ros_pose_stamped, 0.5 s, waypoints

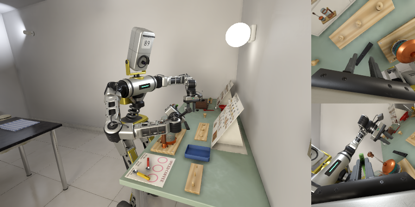R 364 -25 1045, -50 86 12, 57 43 -70, 11. L 341 259 942, 0 0 -100, -55 -83 0, 35. Base. Camera 819 -798 1314, -59 76 -26, 80 60 -5
right_pose: {position: {x: 0.3640, y: -0.0246, z: 1.0446}, orientation: {x: -0.524, y: -0.405, z: -0.096, w: 0.743}}
right_gripper: {position: 0.0113}
left_pose: {position: {x: 0.3412, y: 0.2593, z: 0.9421}, orientation: {x: -0.958, y: 0.288, z: 0.001, w: 0.002}}
left_gripper: {position: 0.0349}
base: {forward: 0.0000, left: 0.0000, turn_left: 0.000}

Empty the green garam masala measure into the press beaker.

right_pose: {position: {x: 0.3732, y: -0.0411, z: 1.0345}, orientation: {x: -0.364, y: -0.282, z: -0.112, w: 0.881}}
right_gripper: {position: 0.0087}
left_pose: {position: {x: 0.3414, y: 0.2593, z: 0.9420}, orientation: {x: -0.958, y: 0.288, z: 0.001, w: 0.002}}
base: {forward: 0.0000, left: 0.0001, turn_left: 0.000}
